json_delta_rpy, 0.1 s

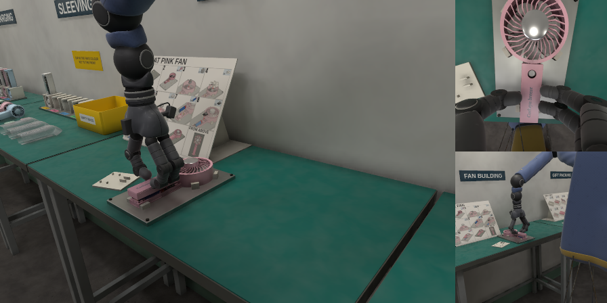R 633 -102 45, -2 -2 -100, -17 -98 2, 28, tips 0 -27 158, 15 24 160, -15 24 160. Base. Camera 148 -634 376, 77 52 -36, 54 -84 -7

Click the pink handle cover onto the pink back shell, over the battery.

{"arm": {"position": {"x": 0.1, "y": 0.4, "z": -1.3}, "grip": 0.09}}
